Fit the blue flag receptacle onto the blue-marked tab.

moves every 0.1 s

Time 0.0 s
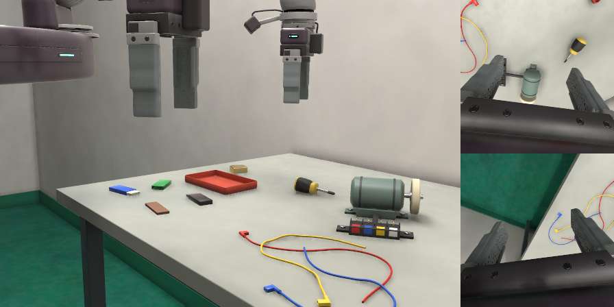C511 R483517393500600500530500595094e440403394 L532521491499600500530500596094e483414489

R499499500500500500497 L499499500
R501502500500499500500
R504507500500497500490
R509515501500493500500
R515523503500488500488 L499499499
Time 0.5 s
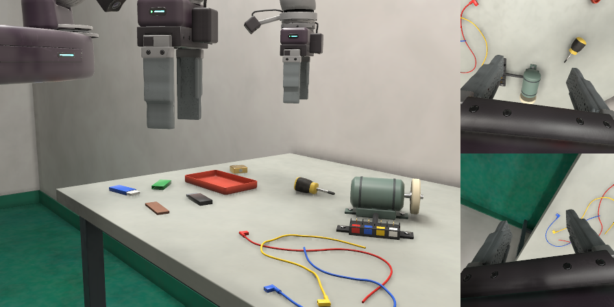C511 R485520393500600499525501597081e444406394 L532521491499600500530500596094e483414489

R520531504501484499500
R524537504501482499489
R526539504500481499500
R526539505500481499490
R525539505500481499500
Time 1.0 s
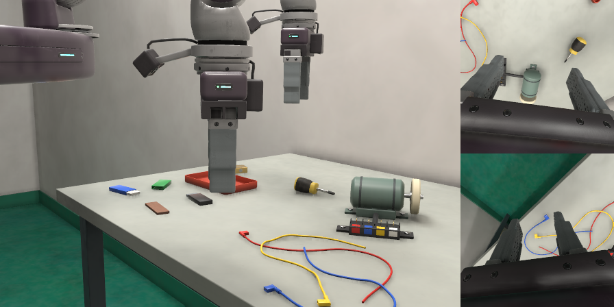C511 R499541396499600500490500600048e459423395 L532521491499600500530500596094e483414489

R525539504500480499492
R523539504500481499500
R520539503501482498497
R514537502501484498500
R507534501500487499500
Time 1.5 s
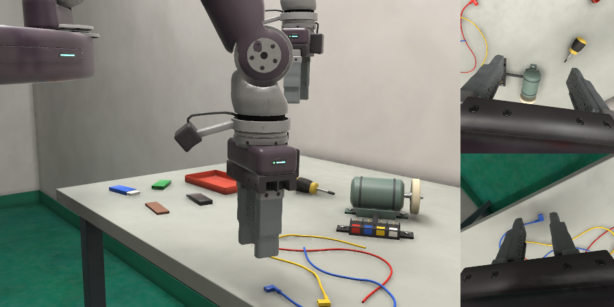C511 R509562398499600500460499592037e469445396 L532521491499600500530500596094e483414489

R503527500500490499500
R501518500500494498500
R499509500500497498500
R499503500
hold
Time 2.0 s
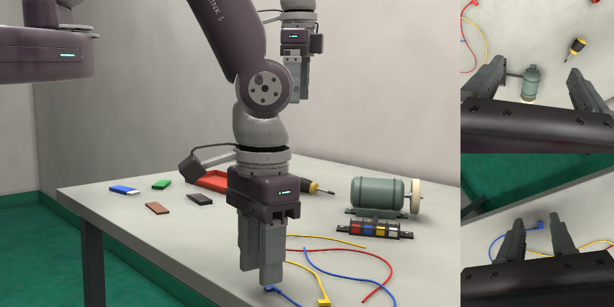C511 R510569398500600500453500588037e470453397 L532521491499600500530500596094e483414489

R499499499500500500500
R499499499
R499499499500500500492
R499502500
R498506501500500500485
R498510501
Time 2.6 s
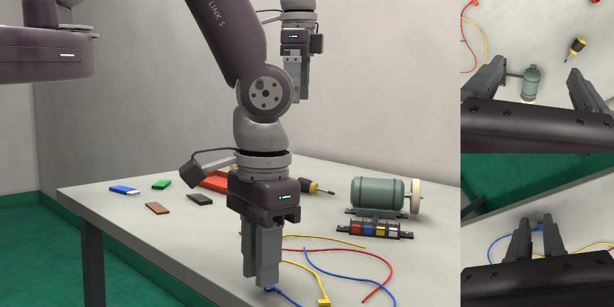C511 R510571398500600500453500588020e470454397 L532521491499600500530500596094e483414489

R498512501
R498511501
R499508500
R499503500
hold
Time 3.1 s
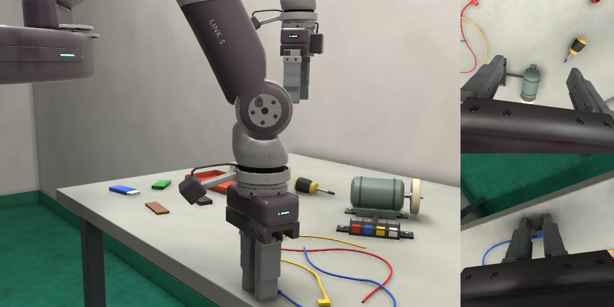C511 R510575399500600500453500588020e471459397 L532521491499600500530500596094e483414489

hold
R499500499500500500480
hold
hold
hold
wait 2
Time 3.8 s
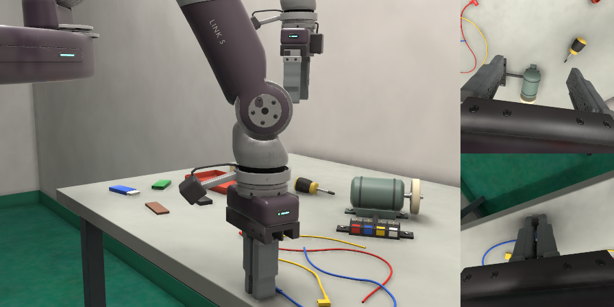C511 R510575399500600500453500588008e471459397 L532521491499600500530500596094e483414489

R498497500 L498501493499500500500
R498494500501499499500 L497503485497501501490
R500491501503497498500 L496506473495501501500
R500490501505496497500 L495509462493502502491
R502488501509493494500 L493513451491503503500
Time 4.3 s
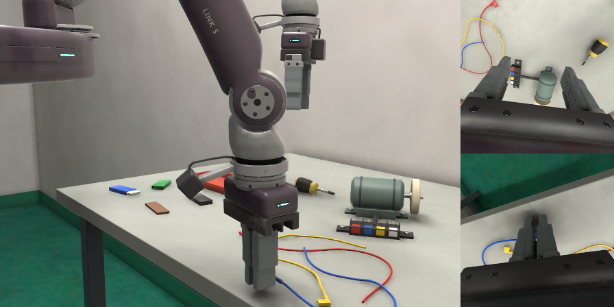C511 R510572399503600505449497586008e470455396 L531525479496600492532509594075e484416485

R502489500512491492500 L493515446490503503491
R504490500513490491500 L494515443489502502500
R504492501513490490500 L493514443488502503490
R505491502514489489500 L493514443488503503500
R505491502514489489500 L493514444488503503491
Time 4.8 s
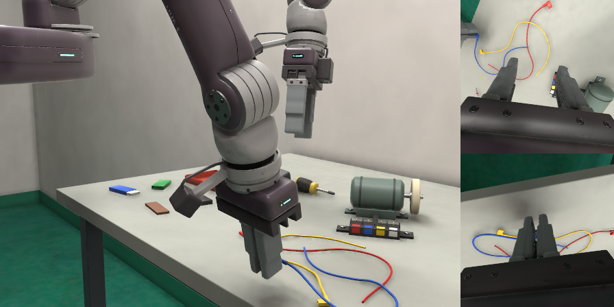C511 R512567400516594529433489573008e466453388 L528533450490596475535527590047e488424474

R505491502513489488500 L493515444488503503500
R505491502513490487500 L493515443488503503491
R505491503512490487500 L493514444488502503500
R505491503512491486500 L493514445489502502491
R504491503512491486500 L493516449488503502500
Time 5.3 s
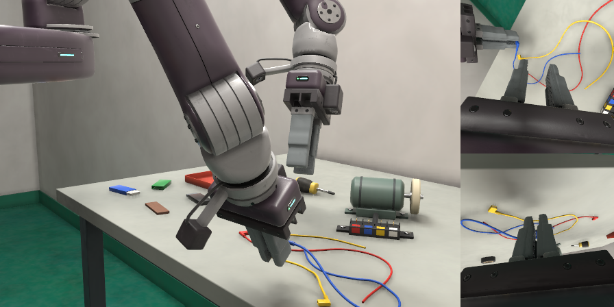C511 R515563401528581552419491557008e461458380 L525542421483589458537545581029e491436463

R504490503511491486500 L492518455488503503495
R504491503510492487500 L493519467489502503500
R503492503509494488500 L494519477490501502500
R502495502507496491500 L495515486493501501500
R501496502504497494500 L496510492495501501500
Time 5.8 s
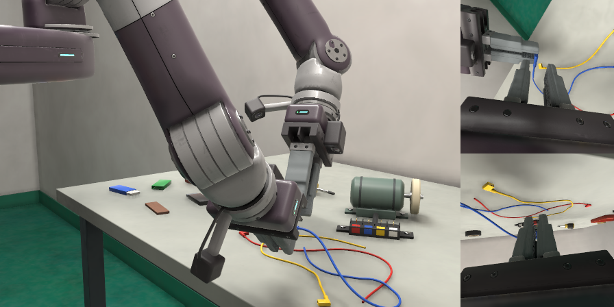C511 R517560403535565567412500547008e458465375 L522551407477581446537559572024e493450457

L498505497
L499501500499500500497
L499499501500500499497
hold
hold
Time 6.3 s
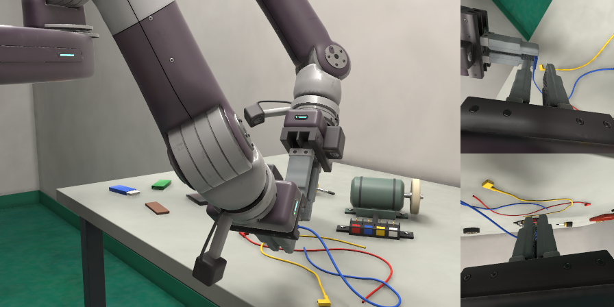C511 R517560403535564568411500546008e458466375 L522552407477580445537560571021e493452457

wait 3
R498498501 L499498501
hold
hold
R499499501
hold
L498499500
L498501498501500500500
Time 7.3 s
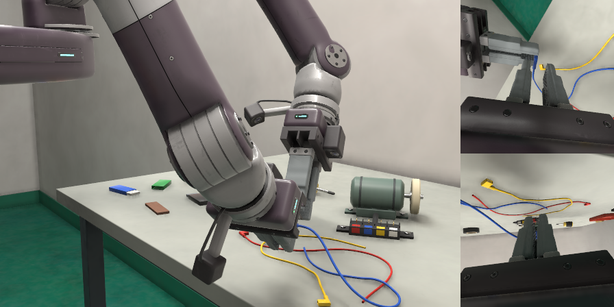C511 R517560403535564568411500546008e458465375 L522552407477580445537560571021e493452457

L497503495502500499496
L496506492503499498500
L496508491503499498500
L497507494
L498504497
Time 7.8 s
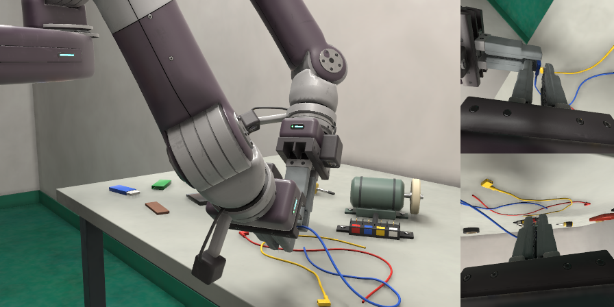C511 R517560403535564568411500546008e458465375 L520555403479583448538556574017e492454453

L498501499
hold
hold
L499500500500500500483
hold
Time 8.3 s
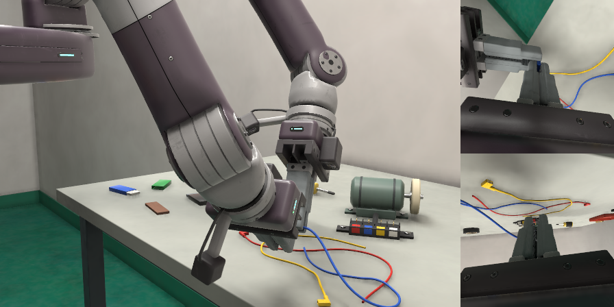C511 R517560403535565568411500546008e457465375 L520555403479583448538556574005e492454453

hold
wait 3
R499498501501500500514
hold
hold
R500499500500500499500
